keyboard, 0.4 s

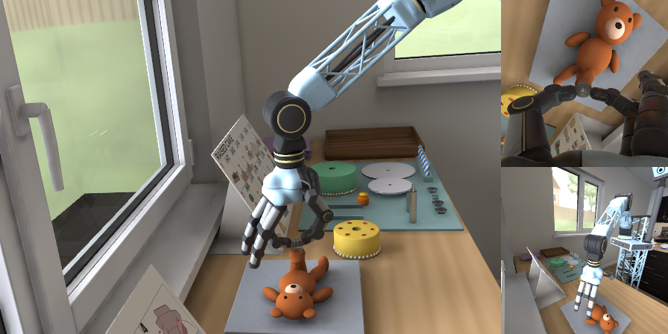R 51 504 1004, 0 100 0, -95 1 -30, 21, tips 0 -25 158, 30 101 174, 0 19 160, -30 100 173. Camera 1398, -3 31 95, 100 9 0

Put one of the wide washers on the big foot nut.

> f4 z4 thumb 0 -6 1 middle 0 7 2
